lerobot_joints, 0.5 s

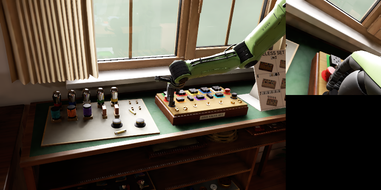R joints -8 39 93 -102 113, 310 -513 81, -3 -9 -100, -40 -91 10, 17, tips 16 32 123, 24 59 124, 8 68 126, -10 43 56. Torso joints 818. Base. Camera 758 376 569, -30 -85 -43, -95 32 3
{"j1.pos": -8.0, "j2.pos": 39.2, "j3.pos": 93.0, "j4.pos": -102.1, "j5.pos": 113.3, "grip.pos": 18, "thumb_x.pos": 16.2, "thumb_y.pos": 31.6, "thumb_z.pos": 123.3, "index_x.pos": 23.5, "index_y.pos": 58.8, "index_z.pos": 123.6, "middle_x.pos": 7.6, "middle_y.pos": 68.3, "middle_z.pos": 126.4, "ring_x.pos": -9.9, "ring_y.pos": 42.8, "ring_z.pos": 55.5, "t1.pos": 818.4, "forward.pos": 0.0, "left.pos": 0.0, "turn_left.pos": 0.0}

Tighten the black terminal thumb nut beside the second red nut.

{"j1.pos": -16.5, "j2.pos": 42.7, "j3.pos": 99.6, "j4.pos": -91.3, "j5.pos": 105.7, "grip.pos": 27, "thumb_x.pos": 12.2, "thumb_y.pos": 26.6, "thumb_z.pos": 123.3, "index_x.pos": 23.7, "index_y.pos": 64.7, "index_z.pos": 123.6, "middle_x.pos": 7.2, "middle_y.pos": 70.8, "middle_z.pos": 126.4, "ring_x.pos": -9.9, "ring_y.pos": 42.9, "ring_z.pos": 55.5, "t1.pos": 818.4, "forward.pos": 0.0, "left.pos": 0.0, "turn_left.pos": 0.0}
